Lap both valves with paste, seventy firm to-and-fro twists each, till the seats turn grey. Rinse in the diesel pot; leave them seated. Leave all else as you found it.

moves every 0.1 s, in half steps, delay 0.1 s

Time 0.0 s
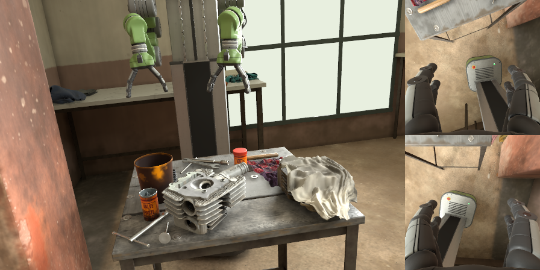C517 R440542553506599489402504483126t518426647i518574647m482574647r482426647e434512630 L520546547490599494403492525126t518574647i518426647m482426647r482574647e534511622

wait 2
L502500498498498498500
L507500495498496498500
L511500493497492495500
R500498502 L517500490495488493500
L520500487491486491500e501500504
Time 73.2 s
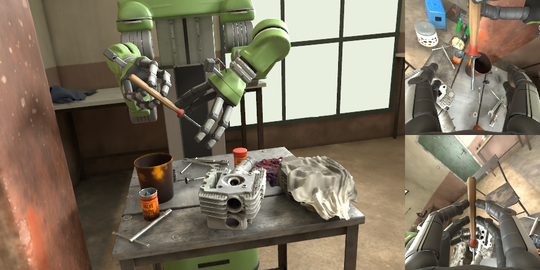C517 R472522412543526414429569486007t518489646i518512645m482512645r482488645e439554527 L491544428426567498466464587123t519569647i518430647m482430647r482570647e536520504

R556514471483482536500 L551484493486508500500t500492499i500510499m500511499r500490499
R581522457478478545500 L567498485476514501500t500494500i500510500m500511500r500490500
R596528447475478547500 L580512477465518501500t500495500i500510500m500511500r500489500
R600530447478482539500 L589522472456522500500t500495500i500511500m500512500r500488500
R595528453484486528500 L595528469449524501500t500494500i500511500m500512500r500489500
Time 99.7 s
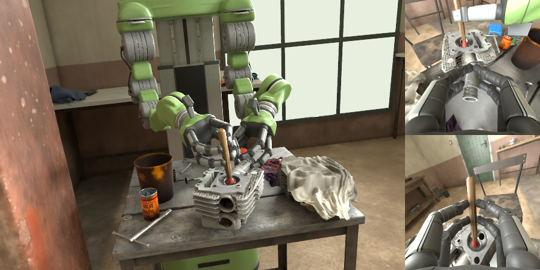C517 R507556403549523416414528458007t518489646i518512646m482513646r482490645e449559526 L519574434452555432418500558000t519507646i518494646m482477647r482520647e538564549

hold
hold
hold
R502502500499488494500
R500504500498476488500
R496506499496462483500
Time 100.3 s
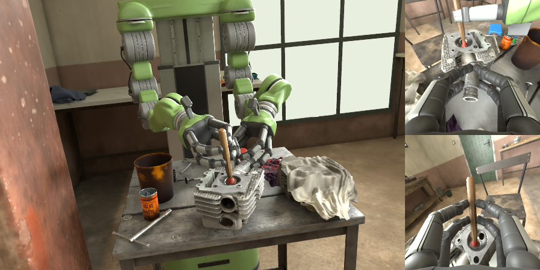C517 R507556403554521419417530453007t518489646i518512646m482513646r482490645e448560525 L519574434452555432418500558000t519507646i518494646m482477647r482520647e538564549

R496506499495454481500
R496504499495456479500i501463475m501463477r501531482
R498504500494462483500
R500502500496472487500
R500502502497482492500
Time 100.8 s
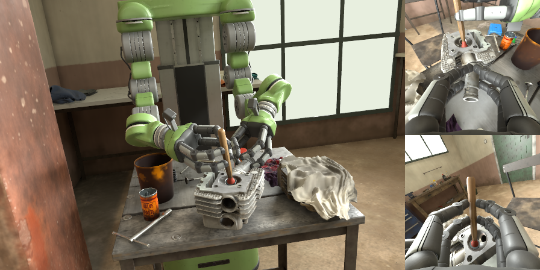C517 R506556403582508443444538426007t518489646i518512646m482513646r482490645e443561515 L519574434452556432418500558000t519507646i518494646m482477647r482520647e538564549

R501500504500496498500
R503500505502508502500
R505500505503520506500e510518528 Le500498498
R507500505505532511500
R509502505506542515500 Le501506496
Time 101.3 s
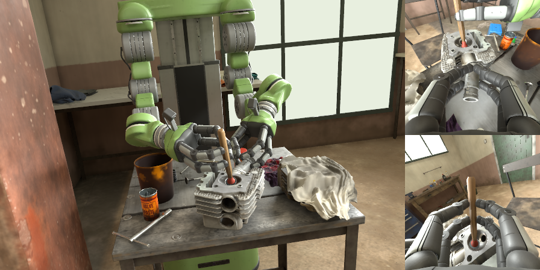C517 R506556403580509441442538428007t518489646i518512646m482513646r482490645e443562515 L519574434452556432418500558000t519507646i518494646m482477647r482520647e538564549

R509502505506548517500
R509502505505550519500e525492538
R509502505505550519500
R510502503505550519500
R508502501505552519500
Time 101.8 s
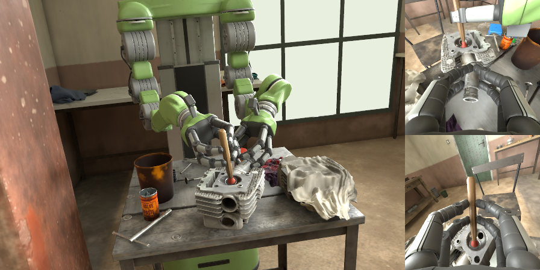C517 R507556403542525413410526464007t518489646i518512646m482513646r482490645e450561525 L519573434452555432418500558000t519507646i518494646m482477647r482520647e538565549

R508502501504550517500
R506502501502544514500
R504502501503534510500
R502502500501524508500
hold
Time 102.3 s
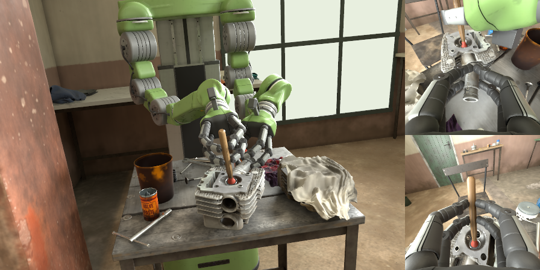C517 R508556403504532405401514501007t518489646i518512646m482513646r482490645e461556523 L520574434452555432418500558000t519507646i518494646m482477647r482520647e538565549

R500502500498500498500
R498502502499486492500
R496502501498474488500
R494504501494462485500
R494506501493454481500
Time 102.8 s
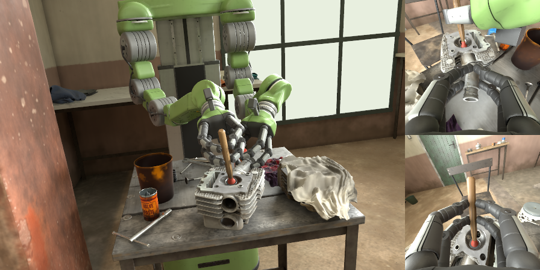C517 R507556403512531406402517493007t518489646i518512646m482513646r482490645e459557524 L519574434452555432418500558000t519507646i518494646m482477647r482520647e538565549

R494506501493450479500
R494506501495452479500
R494506499495452479500
R494506499493450479500
R494506499493450479500
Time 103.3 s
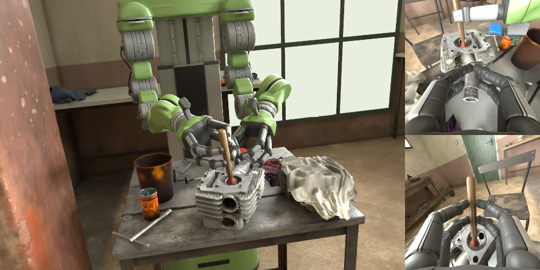C517 R507556403559520422421532448007t518489646i518512646m482513646r482490645e448560524 L519574434452555432418500558000t519507646i518494646m482477647r482520647e538565549

R496504499495454481500
R498502500494460483500
R498502502496472487500
R499500504497484492500
R501500504500496498500
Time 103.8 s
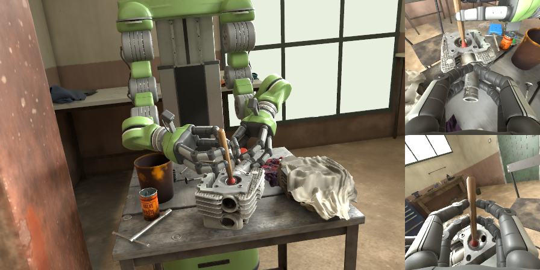C517 R506556403583507445446538425007t518489646i518512646m482513646r482490645e443561513 L519574434452556432418500558000t519507646i518494646m482477647r482520647e538565549

R503500505502508502500i501463475m501463477r501530483
R505500505503522506500e510520528 Le500498498
R507500507504532513500
R507500507506540515500
R509502505506548517500
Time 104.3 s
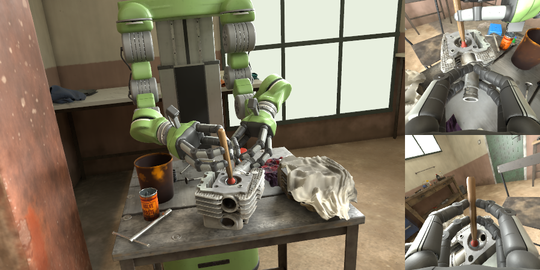C517 R506556403575512436436536432007t518489646i518512646m482513646r482490645e444563518 L519574434452555432418500558000t519507646i518494646m482477647r482520647e538565549

R509502505505550519500
R507502505506550517500
R508502503506550517500
R510502501505552519500
R508502501505550519500
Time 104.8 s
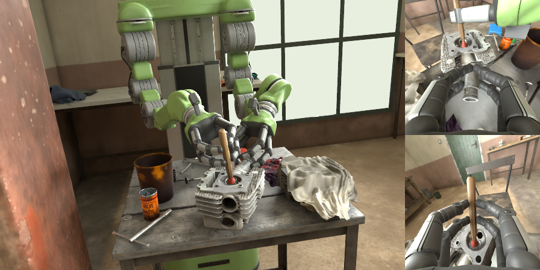C517 R507556403533527410407524473007t518489646i518512646m482513646r482489645e451559526 L519573434452555432418500558000t519507646i518494646m482477647r482520647e538564549

R506502501504544515500
R504502501503536510500
R502502500501526508500
R502502500499514504500
R502502500500506502500
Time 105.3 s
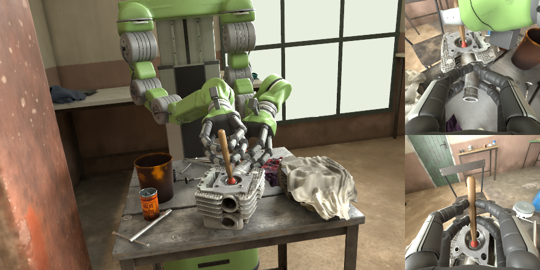C517 R508556403500532405401513504007t518489646i518512646m482513646r482490645e462555522 L520574434452555432418500558000t519507646i518494646m482477647r482520647e538564549

R500502500
hold
hold
hold
hold
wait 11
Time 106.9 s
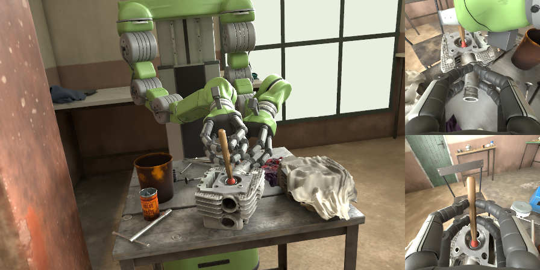C517 R508556403499533405401512505007t518489646i518512646m482513646r482490645e463555522 L519574434452555432418500558000t519507646i518494646m482477647r482520647e538564549

hold
hold
R500502502
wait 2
R500502500499496496500
R498502502497490494500
R498504502497480492500
R498504502496470487500
R496506501494460483500e455524518 Le500498498
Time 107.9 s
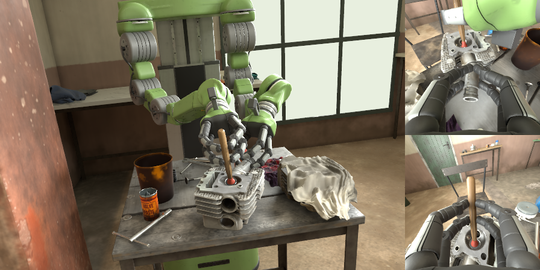C517 R507556403507532405401515497007t518489646i518512646m482513646r482490645e460556523 L519574434452555432418500558000t519507646i518494646m482477647r482520647e538564549

R494506501495452479500
R494506501495450479500
R494506501493452479500
R496506499493452479500
R496506499495450479500
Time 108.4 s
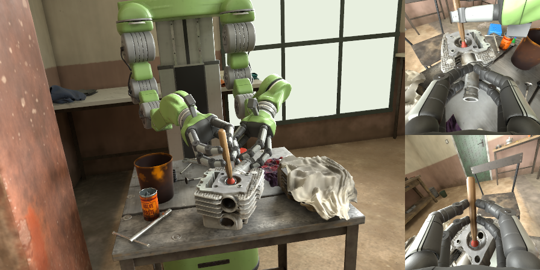C517 R507556403545525414412528461007t518488646i518512646m482513646r482490645e449560525 L519574434452555432418500558000t519507646i518494646m482477647r482520647e538564549

R496506499495450479500
R498504500495456481500
R498504500494464483500
R500502502496474487500
hold
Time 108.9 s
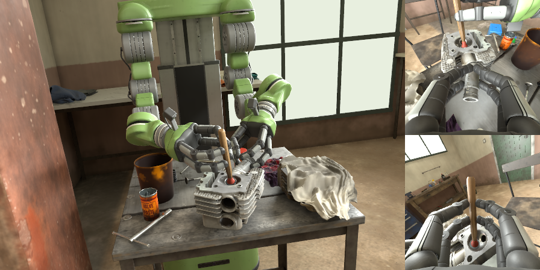C517 R506556403579510440441537428007t518488646i518512646m482513646r482490645e443561514 L519574434452556432418500558000t519507646i518494646m482477647r482520647e538564549

R503502505500500498500
R505500505501512504500
R507500505505524509500t500526485i501463474m501463476r501530484
R507502507506534513500
R507502507506544515500
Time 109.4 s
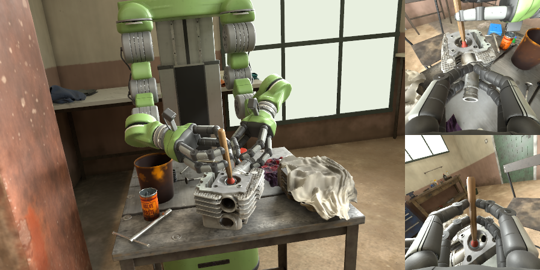C517 R506556403581509441443537427007t518489646i518512646m482513646r482489645e444562516 L519574434452556432418500558000t519507646i518494646m482477647r482520647e538564549

R509502505506550517500
R511502506506550517500
R512502504506550517500
R512502504505550519500
R510502503505552519500
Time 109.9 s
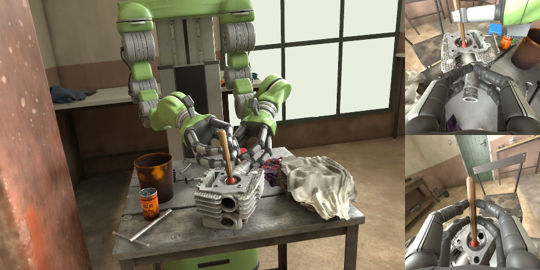C517 R507556403548523416414529459007t518489646i518512646m482513645r482489645e450558526 L519573434452555432418500558000t519507646i518494646m482477647r482520647e538564549

R508502501504548517500
R506502501502542512500
R504502501503532508500
R504502501501522506500
R502502500500508502500
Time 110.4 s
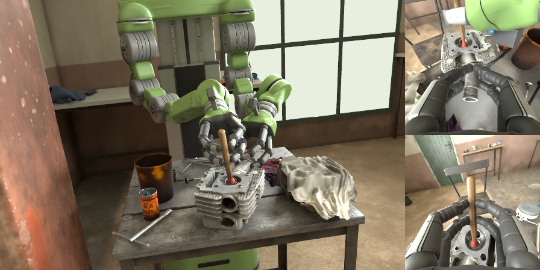C517 R507556403504532405401514500007t518489646i518512646m482513645r482489645e461554523 L520574434452555432418500558000t519507646i518494646m482477647r482520647e538564549

R500502502499494496500
R498504502497482492500
R496504501496470487500
R496506501494460483500
R494506501495452479500
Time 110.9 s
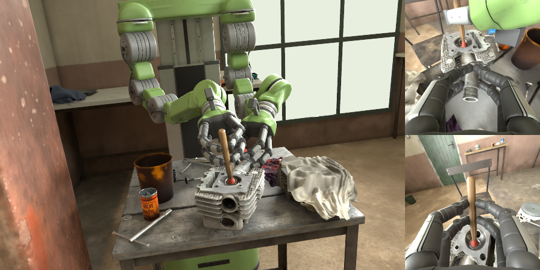C517 R507556403514531406402517491007t518488646i518512645m482513645r482489645e458555525 L519574434452555432418500558000t519507646i518494646m482477647r482520647e538564549

R494506501495450479500
R494506501493452479500
R494506499493454479500
R496506499495450477500
R496506499495450479500
